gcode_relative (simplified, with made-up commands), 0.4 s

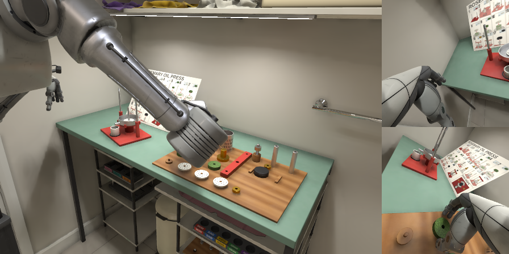R 514 -304 881, 0 1 -100, 77 63 0, 59, tips 12 13 134, 25 88 136, 7 89 135, -11 44 71. L 370 236 1032, 0 0 -100, -82 -57 0, 104, tips 9 10 133, 25 -112 135, 6 -113 135, -11 -113 131. Base. Camera -316 -718 1370, 84 38 -38, 43 -90 3

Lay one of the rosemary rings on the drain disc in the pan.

T1 G91 G1 X0.0 Y0.4 Z-4.1 A0.0 B0.0 C0.0 S45.6
T1 M100 (thumb) 1.2 6.3 0.0
T1 M100 (index) 0.0 -7.0 0.0
T1 M100 (middle) 0.0 -7.4 -0.5
